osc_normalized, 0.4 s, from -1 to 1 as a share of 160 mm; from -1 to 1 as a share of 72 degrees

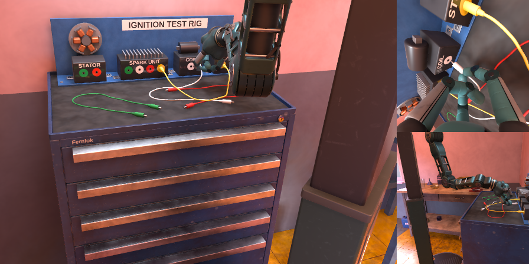R 464 -386 1018, 57 -21 -80, -58 59 -56, 15, tips 0 29 104, 8 4 149, -8 4 149. Base. Camera -199 643 1418, 48 -74 -47, -83 -56 5

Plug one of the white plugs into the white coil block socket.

[0.086, 0.025, -0.037, 0.097, 0.143, 0.036, 1.00, 0.000, 0.000, 0.000, 0.000, 0.000, 0.000, 0.000, 0.000, 0.000, 0.000, 0.000, 0.000]
